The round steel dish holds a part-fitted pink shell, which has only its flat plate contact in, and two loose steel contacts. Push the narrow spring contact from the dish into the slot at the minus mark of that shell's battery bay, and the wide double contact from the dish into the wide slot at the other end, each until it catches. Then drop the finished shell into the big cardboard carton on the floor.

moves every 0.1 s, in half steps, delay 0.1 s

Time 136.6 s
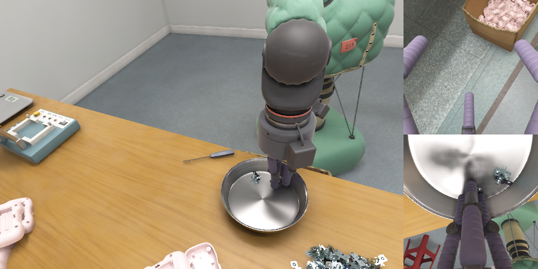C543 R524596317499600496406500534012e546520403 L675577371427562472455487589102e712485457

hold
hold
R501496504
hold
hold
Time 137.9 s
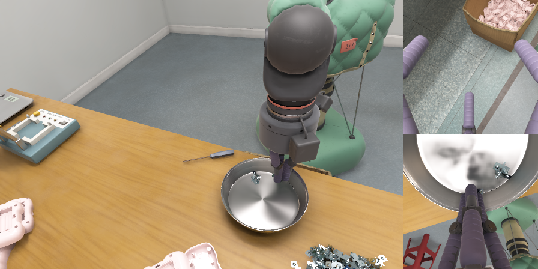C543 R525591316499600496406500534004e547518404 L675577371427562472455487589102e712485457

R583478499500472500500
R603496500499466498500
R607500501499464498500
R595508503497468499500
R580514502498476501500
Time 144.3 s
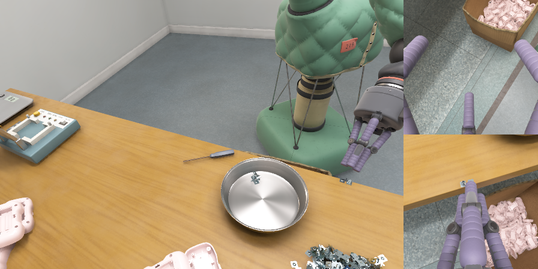C543 R560598324441553439419457541011e571503416 L675577371426562472455487589102e712485457

R499508503466488528500
R499508503466488528500
R499508503466488528500
R500510504466486528500
R499508503466486528500
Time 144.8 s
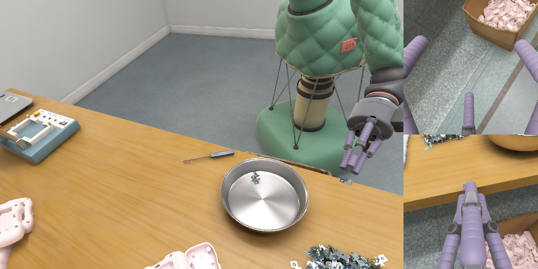C543 R560601324439522424425452546011e572516415 L675577371426562471455487589102e712485457

R497508503467486527500
R498506501472490521500
R496504501478492517500
R493500494
R490496491
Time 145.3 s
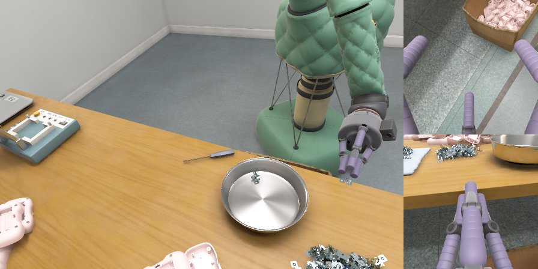C543 R560603324444494417430450551011e571531413 L675577371427562471455487588102e712485457

hold
R497496497
hold
hold
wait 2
R498498501
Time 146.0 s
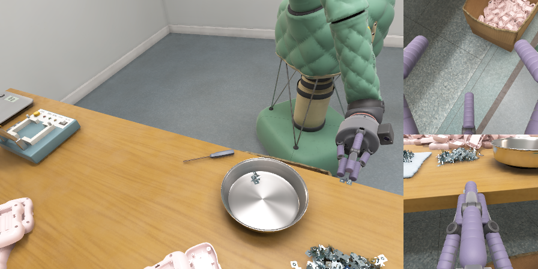C543 R559603322445491417430450551011e570533413 L675577371426561472455487589102e712485457

hold
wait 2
R500496500
R499494496
R498494494
R496494495
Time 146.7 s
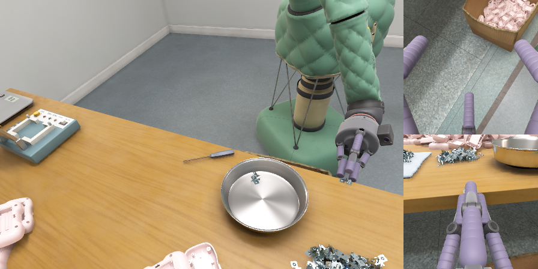C543 R559603322445491417430450551011e570533413 L675577371426561472455487589102e712485457

R497496497
R497496497498498501500
hold
hold
R499496498500500500500
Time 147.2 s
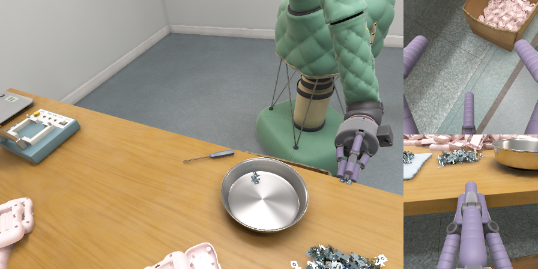C543 R558603321446491416430450551010e570534413 L675577371426561472455487589102e712485457

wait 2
R499496498502496499500
R497496499506494498500
R497494499505492496500
R497494499505492496500
R499496498503494497500
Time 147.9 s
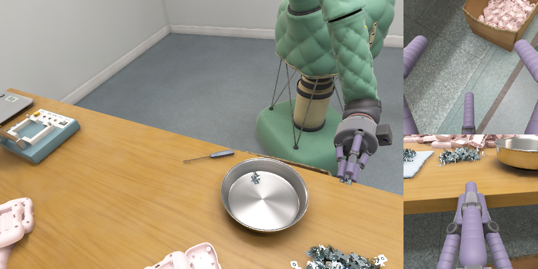C543 R558603321448493415428450548010e569532413 L675577371426561472455487589102e712485457

R499496498
hold
hold
R499496498500500500496
hold
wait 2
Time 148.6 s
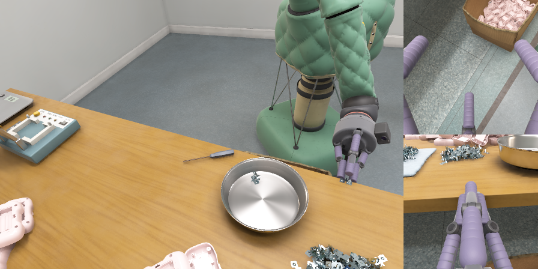C543 R558603320450495413426450545010e568530414 L675577371426561472455487589102e712485457

hold
hold
hold
hold
hold
hold
